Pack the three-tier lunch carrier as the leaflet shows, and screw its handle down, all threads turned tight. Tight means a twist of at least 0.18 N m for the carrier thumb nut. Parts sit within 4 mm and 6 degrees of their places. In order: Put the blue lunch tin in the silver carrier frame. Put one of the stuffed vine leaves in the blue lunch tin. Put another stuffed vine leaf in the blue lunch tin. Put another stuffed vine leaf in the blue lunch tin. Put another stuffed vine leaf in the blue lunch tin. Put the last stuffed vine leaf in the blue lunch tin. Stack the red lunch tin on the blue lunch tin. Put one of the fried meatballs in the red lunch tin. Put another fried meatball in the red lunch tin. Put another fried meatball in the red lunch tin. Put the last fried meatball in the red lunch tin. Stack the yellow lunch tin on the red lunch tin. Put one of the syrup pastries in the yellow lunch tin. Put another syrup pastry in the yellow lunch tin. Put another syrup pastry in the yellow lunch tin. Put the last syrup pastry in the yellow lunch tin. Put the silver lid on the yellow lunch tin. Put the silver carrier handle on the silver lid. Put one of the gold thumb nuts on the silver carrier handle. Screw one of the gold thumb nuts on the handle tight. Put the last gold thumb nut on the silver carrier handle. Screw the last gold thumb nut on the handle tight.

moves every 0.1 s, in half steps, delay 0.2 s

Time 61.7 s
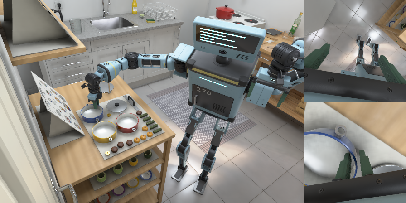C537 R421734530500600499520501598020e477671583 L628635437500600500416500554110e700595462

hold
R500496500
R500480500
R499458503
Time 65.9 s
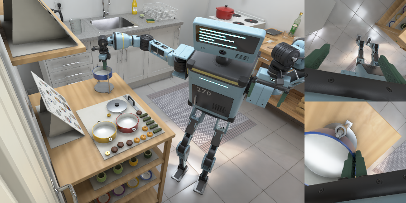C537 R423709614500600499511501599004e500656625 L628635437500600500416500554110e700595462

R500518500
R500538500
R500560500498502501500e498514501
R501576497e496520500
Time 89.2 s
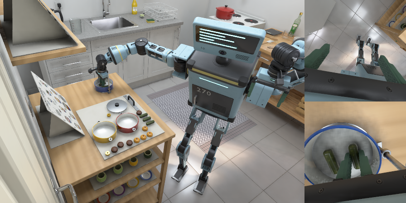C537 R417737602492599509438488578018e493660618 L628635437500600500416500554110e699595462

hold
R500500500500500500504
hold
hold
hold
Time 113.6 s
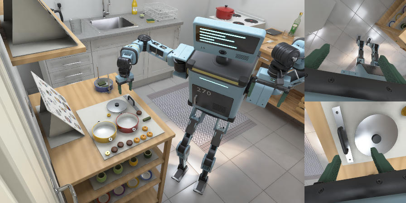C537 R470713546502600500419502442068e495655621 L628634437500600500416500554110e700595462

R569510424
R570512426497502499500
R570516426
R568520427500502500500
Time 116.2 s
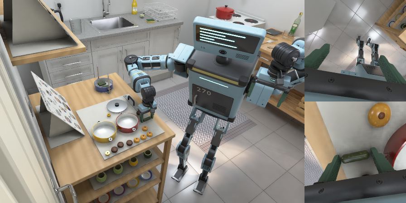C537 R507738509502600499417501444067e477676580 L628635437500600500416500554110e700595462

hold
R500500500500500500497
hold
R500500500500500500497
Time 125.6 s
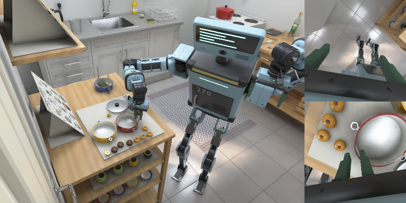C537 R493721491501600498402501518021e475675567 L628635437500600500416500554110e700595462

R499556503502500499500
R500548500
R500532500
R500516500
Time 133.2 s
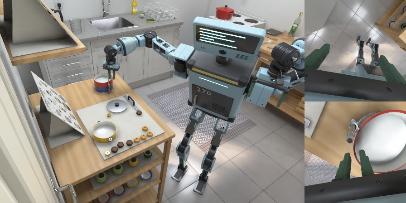C537 R438716595499600499401499513020e507651631 L628635437500600500416500554110e700595462

R540432446504498498500
R550452431504498498500
R556474422504498498500
R558490421504498498500e482506487
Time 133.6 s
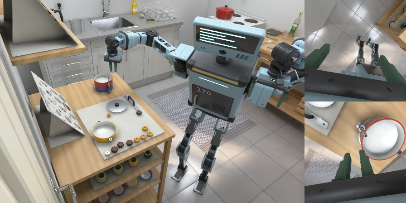C537 R444697588499600502401499512020e508649631 L628635437500600500416500554110e700595462

R560504420504498498500
R559514418504498498500
R559522418504498498500
R558528421504498498500
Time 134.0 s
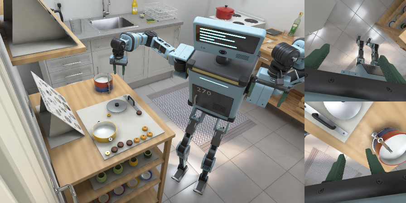C537 R457694570500600505401499511046e504650629 L628635437500600500416500554110e700595462

R557532423
R557538423504500498500
R556542424504498498500
R552544426504498498500
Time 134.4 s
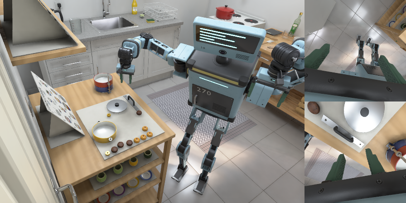C537 R471700553500600508400500510046e496652622 L628635436500600500416500554110e700595462

R553546428
R552552431502498499500
R549558434502498499500
R544558441503498501500
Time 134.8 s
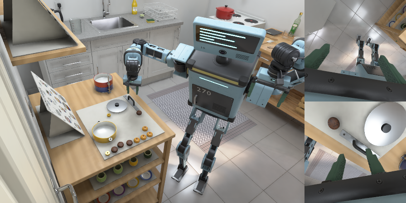C537 R483710537502599511400501509046e486659608 L628635436500600500416500554110e700595462

R531552459
R518540477502500499500e490516471
R506522490
hold
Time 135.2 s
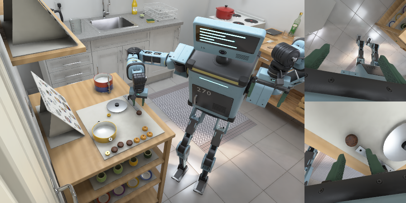C537 R493722524501599513400500508046e480668594 L628635436500600500416500554110e700595462

hold
hold
R500514500
R500532500
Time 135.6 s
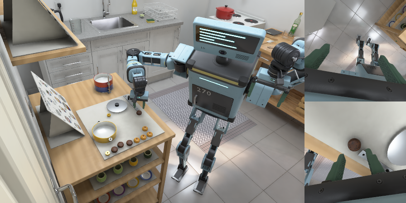C537 R493725523502599513400501508046e479669592 L628634437500600500416500554110e700595462

R500546500
R500550500
R501542502
R500528500
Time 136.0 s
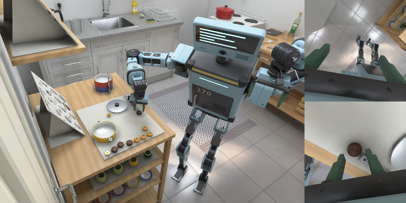C537 R493732523502599513400501508046e479670592 L628635437500600500416500554110e700595462

R500514500
hold
hold
R500500500
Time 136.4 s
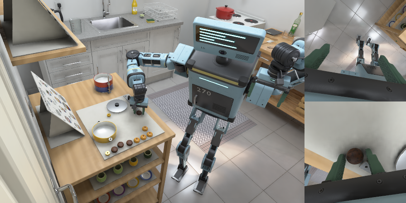C537 R493738523502599513400501508046e479672591 L628635437500600500416500554110e700595462

R500500500500498500497
hold
R500500500500500500497
hold
R500500500500500500497
hold
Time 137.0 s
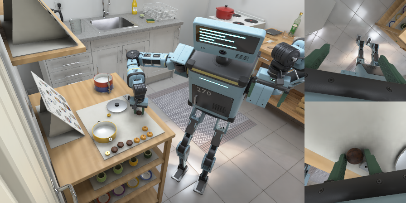C537 R493738523502599513400501507040e479672592 L628635437500600500416500554110e700595462

R500500500500500500497
hold
R500496500
R500480500
R497458504500502500500
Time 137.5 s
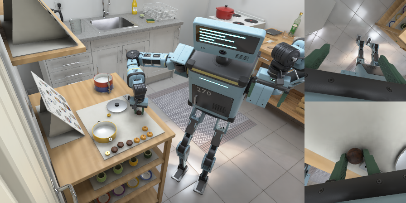C537 R493738523502599513400501507036e479672592 L628635437500600500416500554110e700595462

R488434515
R476416528500500500500
R466416542500498500500
R458424553
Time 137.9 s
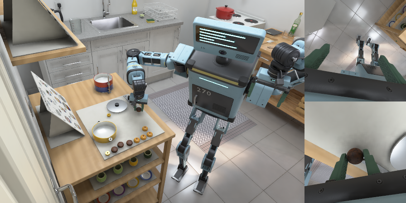C537 R492729525502599513400501508036e480669594 L628635436500600500416500554110e700595462

R449434562
R444442567
R442448570500498500500
R440452571
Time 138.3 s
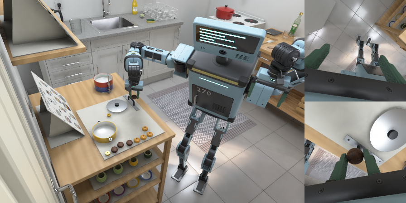C537 R483712536501599513400500507036e485660606 L628635437500600500416500554110e700595462

R439458574
R437464575502498499500e531488538
R436468578
R434472577
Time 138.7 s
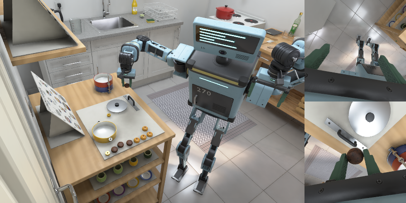C537 R469701551501599512400500506036e493653618 L628635437500600500416500554110e700595462

R435478579501498502500
R435480579
R434486581e517478511
R434490581e509482504
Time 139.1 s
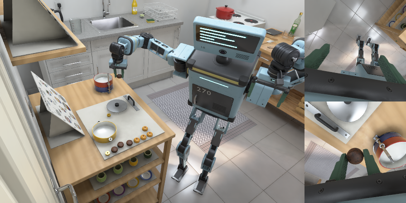C537 R455695569501599513400501505036e499651624 L628635436500600500416500554110e700595462

R433498579501498502500e503494501
R433506579e493502495
R434518577500498500500
R436530573
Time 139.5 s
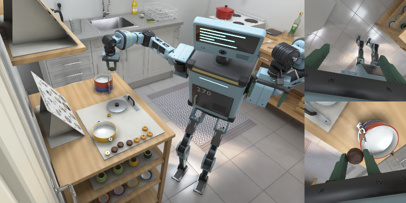C537 R440693586501599513400500504036e501648625 L628635437500600500416500554110e700595462

R445550564
R456566550501498502500
R473564530
R489552510
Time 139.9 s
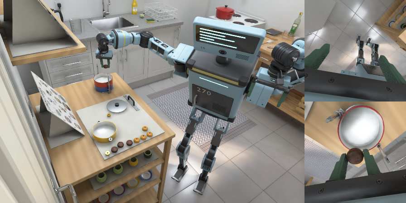C537 R426699603501599512400501503036e498649623 L628635437500600500416500554110e700595462

R498528501
R499508498
hold
hold
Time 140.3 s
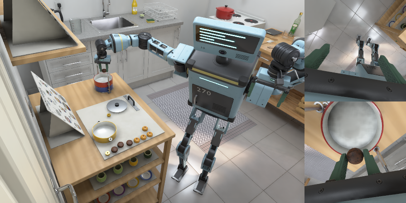C537 R422710607500599513400500502036e496651621 L628635437500600500416500554110e700595462

R499520498
R500542500
R502560499
R500566500
R500556500
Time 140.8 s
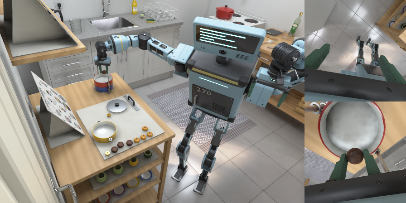C537 R422715607500599513400500502036e496651621 L628635437500600500416500554110e700595462

R500536500
R500516500
R500504500
hold
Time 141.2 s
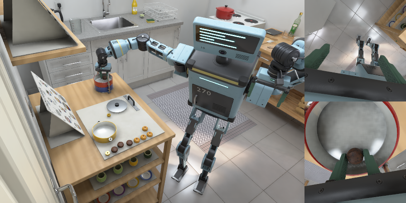C537 R422726607500599513400500502036e495653620 L628635437500600500416500554110e700595462

hold
R500502500500500500506
hold
hold
hold
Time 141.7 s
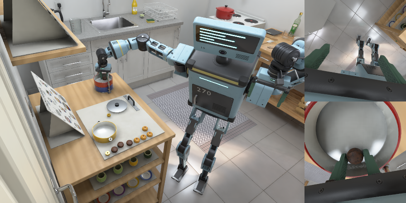C537 R422727607500599513400500502037e495653620 L628635437500600500416500554110e700595462

R500488500e502504504
R500468500e506504508
R499444498
R499420498
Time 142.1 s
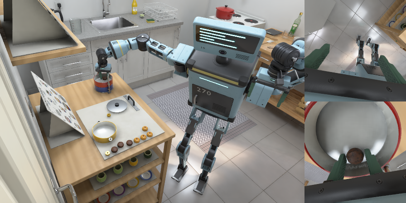C537 R422726607500599513400500502042e495653620 L628635437500600500416500554110e700595462

R503408489500500500504
R508406471497500499500
R512416449496500500500
R518434426496502500500
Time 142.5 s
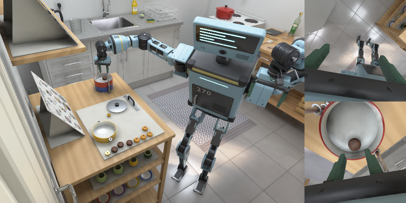C537 R422710605500599512400500502046e496651622 L628635437500600500416500554110e700595462

R521452410497502499500
R523468400497500499500e476516476
R524480398496500500500e476522474
R523488396494502501500
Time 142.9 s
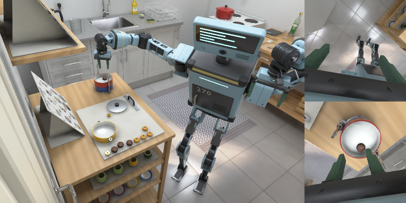C537 R426695591500600510400499503046e495651620 L628635437500600500416500554110e700595462

R526494397495502498500
R526500397495500498500
R525504395496500500500
R525508395496500500500
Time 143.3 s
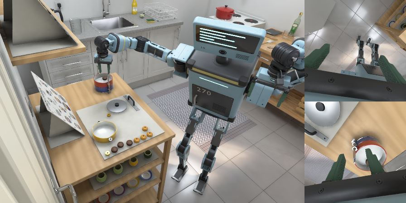C537 R432691568500600506400500504046e489655613 L628635437500600500416500554110e700595462

R525510395493500499500
R526514397493502499500
R524516398494502501500
R524516398496500500500
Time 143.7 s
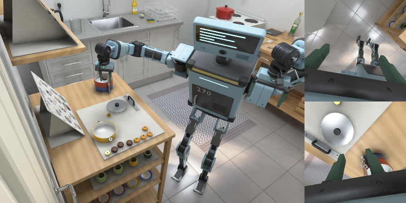C537 R438693545500600502400500504046e483660602 L628635436500600500416500554110e700595462

R526518397496500500500
R524520398494500501500
R524522398494500501500e486518429
R524524398494502501500
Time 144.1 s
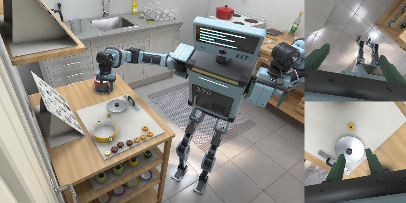C537 R444696522500600499400500505046e477667588 L628635437500600500416500554110e700595462

R524526398494502501500
R523528400496500500500
R523528400496500500500
R525528400494500501500
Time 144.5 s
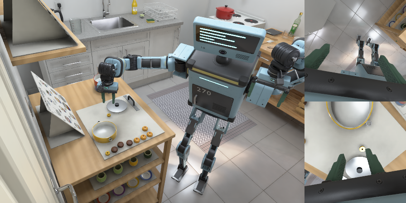C537 R449701499500600494400500506046e475671571 L628635437500600500416500554110e700595462

R525530400494500501500
R524534402494500501500
R522536403496502500500
R522538403496502500500
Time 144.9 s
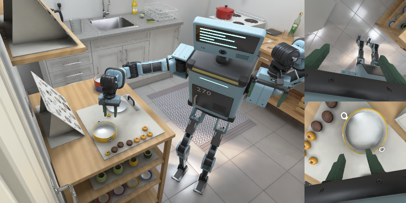C537 R455708477500600491400501506046e476675553 L628635437500600500416500554110e700595462

R523540405494500501500
R523544409
R518544426496500502500
R512540449
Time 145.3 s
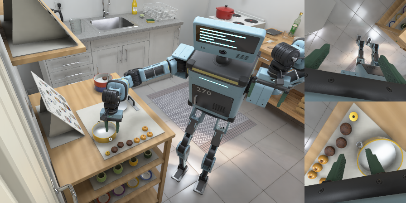C537 R460716456500599487400501506046e482678535 L628635436500600500416500554110e700595462

R504528473496502502500
R502514490
hold
hold
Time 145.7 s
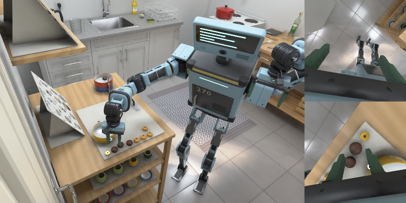C537 R463725443500599486400501507046e488679524 L628635436500600500416500554110e700595462

hold
R498514501
R498530501499498498500
R500544500
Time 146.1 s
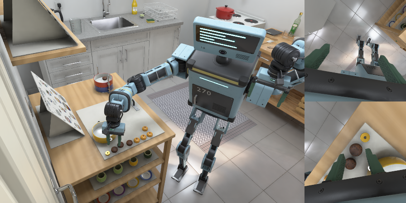C537 R463725443499599485400500507046e488680525 L628635436500600500416500554110e700595462

R500548500
R501542502
R500528500
R500514500
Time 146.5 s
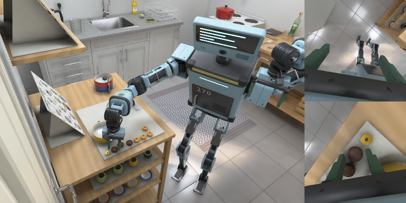C537 R463735444500599485400501506046e489683525 L628635436500600500416500554110e700595462

hold
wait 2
R500500500500500500497
R500500500500500500496
hold
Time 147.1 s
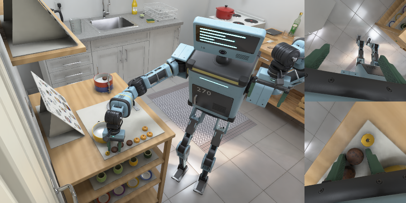C537 R463738444500599485400501506046e489685525 L628635437500600500416500554110e700595462

R500500500500500500497
hold
R500500500500500500497
hold
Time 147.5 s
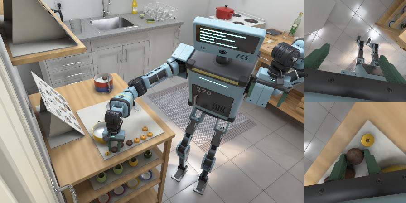C537 R463738443500599485400501506039e489685525 L628635437500600500416500554110e700595462

hold
R500488500500500500497
R500470500
R495450512
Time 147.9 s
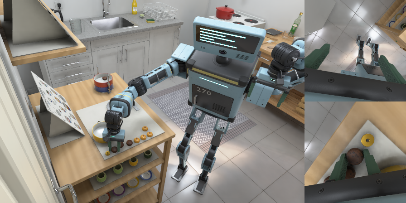C537 R463738443500599485400501506037e489685525 L628635437500600500416500554110e700595462

R490436532
R484432556
R479442574
R476450584502498499500
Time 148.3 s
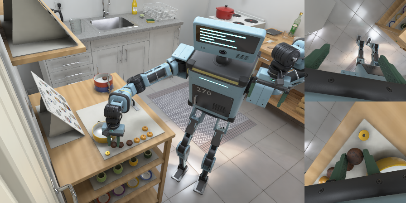C537 R462728447500599484400501506036e486682529 L628635436500600500416500554110e700595462

R476456589
R476458589
R474460590
R475460592
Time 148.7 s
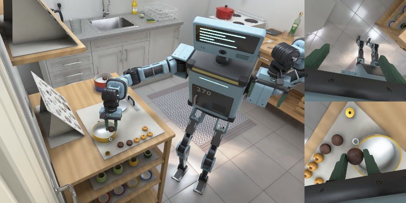C537 R457716464500599485400501506036e479678545 L628635437500600500416500554110e700595462

R475464592
R473466592500498500500
R473466592
R473466592
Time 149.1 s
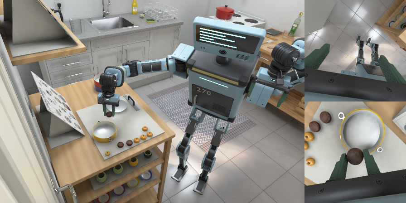C537 R451707484500599485400501506036e475675563 L628635437500600500416500554110e700595462

R473468592
R473472592502498499500
R473472592
R474474594
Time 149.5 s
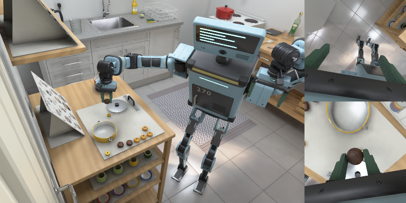C537 R445700505500599485400500505036e476670580 L628635437500600500416500554110e700595462

R472476595
R472478595
R472480595
R473484597
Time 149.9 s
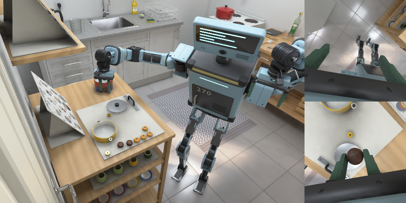C537 R439694526500599485400501504036e480664595 L628635437500600500416500554110e700595462

R473486597500498500500
R473490597
R472496598
R472502598
